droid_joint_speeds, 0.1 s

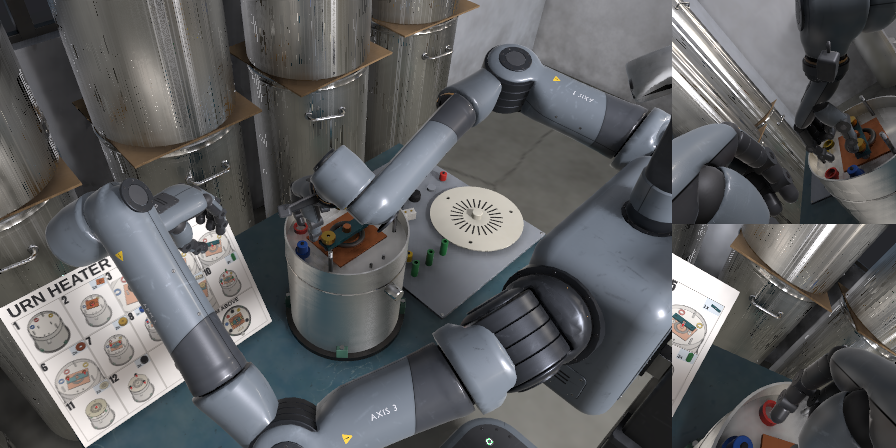R joints 103 13 -84 93 69 -96 119, 505 182 282, 0 -1 -100, 94 -34 0, 15, tips 17 24 124, 25 68 125, 6 43 74, -13 40 66. L joints 26 63 17 92 115 -99 -47, 523 369 372, 10 -33 -94, -26 90 -35, 20, tips 17 -29 123, 25 -65 125, 6 -65 124, -14 -66 121. Torso joints 620. Base. Camera -51 624 991, 52 -48 -70, -67 -74 0

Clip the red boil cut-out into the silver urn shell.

[-0.18, 0.88, 0.03, 0.89, -0.13, 0.18, -0.32, 0.83, 0.000, 0.000, 0.000, 0.000, 0.000, 0.000, 0.000, 0.000, 0.000, 0.000, 0.000, 0.000, 0.00, 0.00, 0.00, -0.01, 0.00, -0.01, -0.01, 0.79, 0.000, 0.000, 0.000, 0.000, 0.000, 0.000, 0.000, 0.000, 0.000, 0.000, 0.000, 0.000, 0.000, 0.000, 0.000, 0.00]
